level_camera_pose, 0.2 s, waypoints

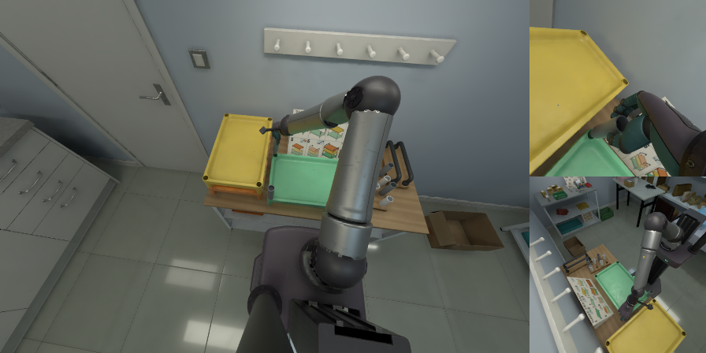R 62 717 618, 0 100 0, -18 0 98, 25, tips 15 24 124, 25 63 125, 6 65 125, -10 43 56, -22 42 51. Base. Camera 958, 0 88 48, 100 0 0
R516679405500600500482500598025t500500500i500500500m500500500r500500500l500500500 B500500500

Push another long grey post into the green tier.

R515679405500600500482500598010t502518495i498491497m500492496l501499501
